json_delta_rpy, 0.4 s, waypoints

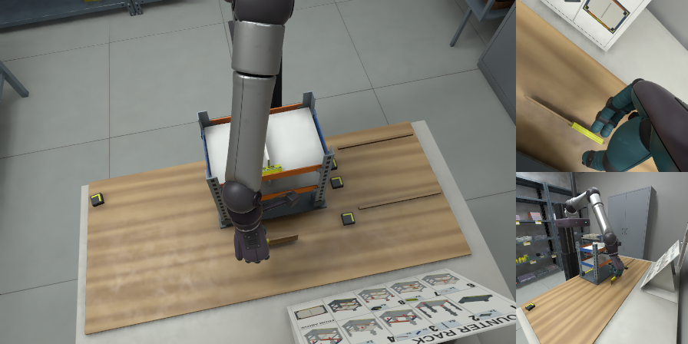R 639 -132 83, -36 0 -93, 93 0 -36, 22, tips 15 12 125, 20 48 122, 5 50 121, -10 40 66, -21 39 60. Base. Camera 930 -140 992, -47 4 -88, 19 98 -5

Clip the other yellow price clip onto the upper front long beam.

{"arm": {"position": {"x": 1.0, "y": 0.2, "z": -12.5}, "thumb": {"thumb_x": 0.0, "thumb_y": 1.8, "thumb_z": 0.0}, "index": {"index_x": 0.0, "index_y": 1.1, "index_z": 0.5}, "middle": {"middle_x": 0.0, "middle_y": 2.4, "middle_z": 2.4}, "ring": {"ring_x": 0.0, "ring_y": 0.1, "ring_z": -0.7}, "little": {"little_x": 0.2, "little_y": 0.4, "little_z": -0.1}}}
